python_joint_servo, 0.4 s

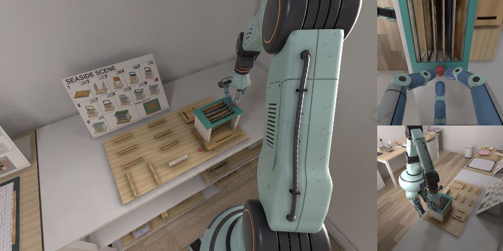R joints 33 32 94 4 50 -4, 441 -293 192, 0 0 -100, 85 -52 0, 16, tips 0 -16 146, 14 8 146, -14 8 146. Torso joints 311. Base. Head -30 52. Camera 34 173 756, 53 -30 -79, -50 -87 0
arm.servo_j([0.583, 0.558, 1.643, 0.065, 0.868, -0.072])
arm.gripper.move(0.016)
arm.move_thumb(0.000, -0.016, 0.146)
arm.move_index(0.014, 0.008, 0.146)
arm.move_middle(-0.014, 0.008, 0.146)
torso.move(0.311)
base.move(0.000, 0.000, 0.000)
head.move(-0.519, 0.914)

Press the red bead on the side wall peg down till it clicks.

arm.servo_j([0.583, 0.562, 1.644, 0.065, 0.864, -0.072])
arm.gripper.move(0.004)
arm.move_thumb(0.000, -0.010, 0.146)
arm.move_index(0.008, 0.005, 0.146)
arm.move_middle(-0.008, 0.005, 0.147)
head.move(-0.518, 0.914)
